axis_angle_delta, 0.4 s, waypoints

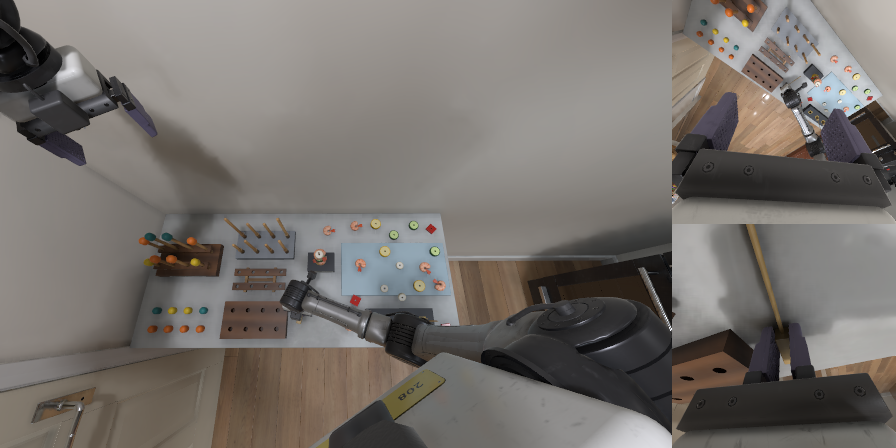R 296 61 21, -13 11 -98, -66 -75 0, 15. L 593 134 637, 0 0 -100, 0 -100 0, 94. Base. Head -30 69. Camera 208 -28 925, 31 -18 -93, -50 -86 0

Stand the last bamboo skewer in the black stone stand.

right position: -0.9 -1.3 2.7; rotation: -0.64 -0.77 0.09 5.7; gripper: 0.0
left position: 0.0 0.0 0.0
base: 0.0 0.0 0.0
